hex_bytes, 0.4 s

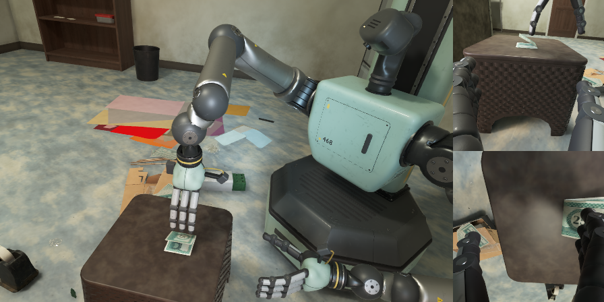R -53 516 573, 2 100 8, -16 8 -98, 126, tips 0 -76 145, 23 74 147, 0 73 147, -23 74 146. L 147 574 454, -98 1 19, 19 0 98, 126, tips 0 76 145, 23 -74 147, 0 -74 147, -23 -74 147. Camera 841, 4 51 86, 100 -8 0

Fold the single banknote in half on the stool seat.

7FF891738800800800000800800800800800800800800800800800800800800800800800800000800800800800800800800800800800800800
